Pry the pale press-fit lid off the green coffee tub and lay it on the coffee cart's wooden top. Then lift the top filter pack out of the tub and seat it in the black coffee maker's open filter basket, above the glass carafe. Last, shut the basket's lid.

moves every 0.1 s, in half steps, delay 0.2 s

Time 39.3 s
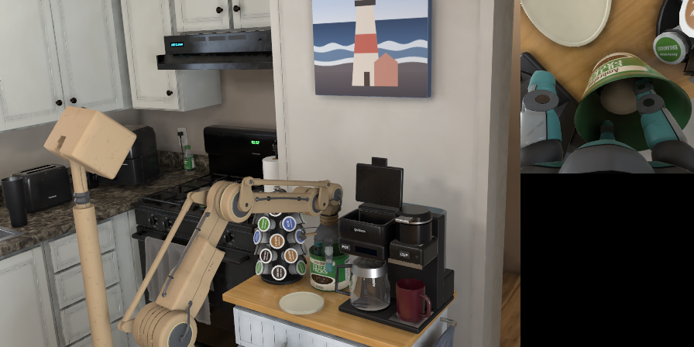C514 R546688703500600500517500599106t500418619i546527628m453527628e473612625

hold
Rm497502500
Rm497502500
hold
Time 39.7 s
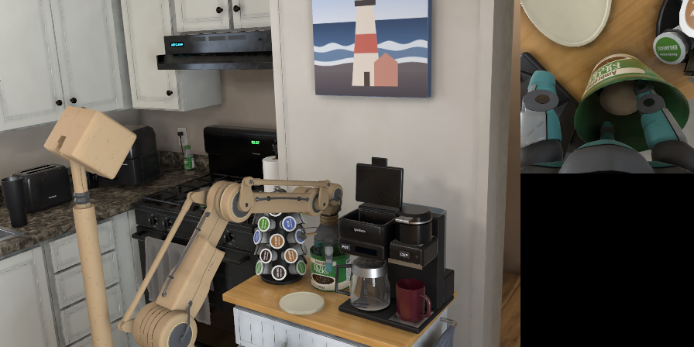C514 R546688703500600500517500599108t500418619i547527628m451529627e473612625

hold
Rm497502500
hold
hold
hold
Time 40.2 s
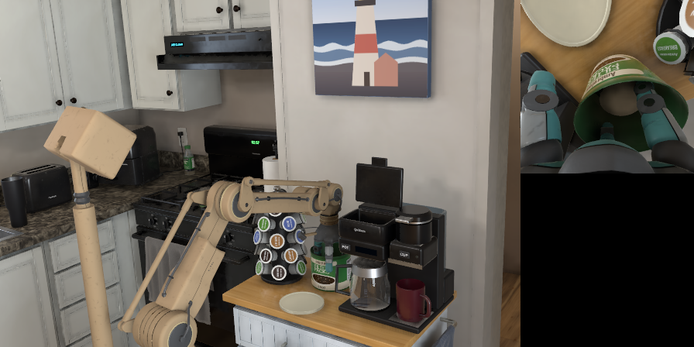C514 R546688703500600500517500599109t500418619i547527628m449530627e473612625

Ri503502499m497502499
R498502501
R496510500m497502499
R493518500m496502499
R493520500m495503499
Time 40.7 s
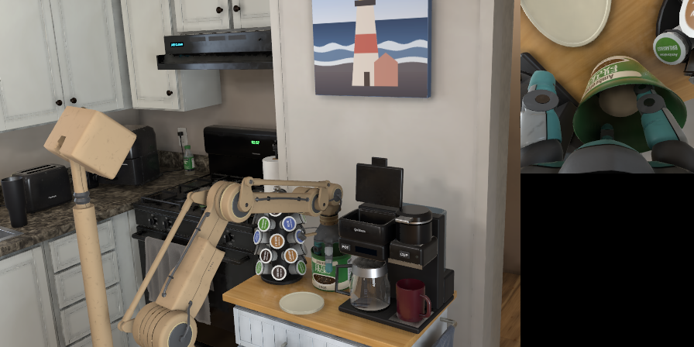C514 R545689703500600500517500599112t500418619i547527628m446531626e473612625

R493518500m495503498
R493518500
R493514500i503502500
hold
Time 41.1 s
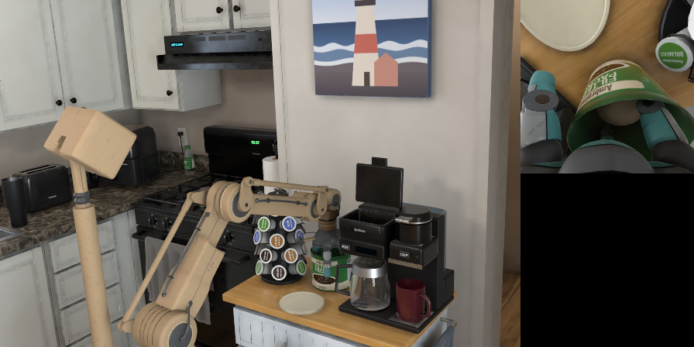C514 R544693703500600500517500599112t500418619i545526628m443533625e473612626

Rm497502499
hold
R500500500m497502499
hold
Ri498499500m505497501
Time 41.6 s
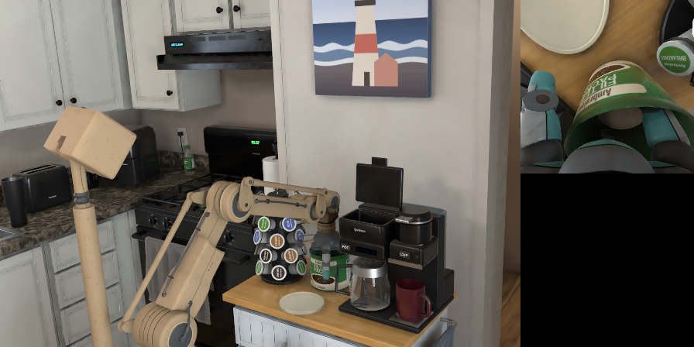C514 R543694703500600500517500599113t500418619i546527628m443533626e473612626

Rm507496502
Ri499499500
hold
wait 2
Rm503499501
